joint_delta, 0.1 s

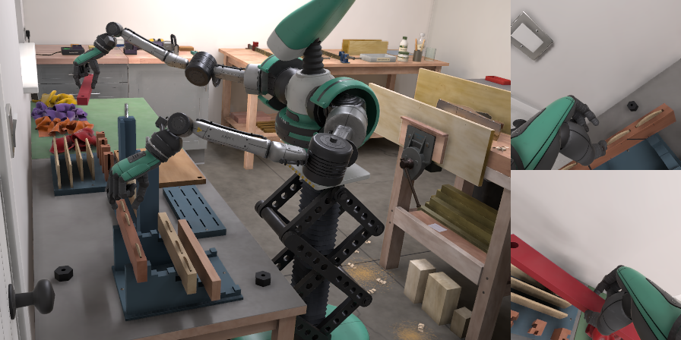R joints 93 40 -26 32 43 -79 -15, 664 -533 306, 0 1 -100, 99 -12 0, 15, tips 16 25 124, 15 66 125, 7 45 63, -10 43 56, -22 42 51. L joints 85 57 -69 88 61 -63 34, 650 303 220, 10 0 -99, -99 -1 -10, 16, tips 15 -25 124, 15 -69 125, 7 -43 74, -10 -40 66, -21 -39 59. Torso joints 241. Base. Camera 794 1398 737, -36 -86 -36, -93 36 6

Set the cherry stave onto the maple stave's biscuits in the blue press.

R502499499497499501499485t504540482i508462481m500500500r500500500l500500500 L463529494509495543495501t500500500i500500500m500500500r500500500l500500500 B500500500
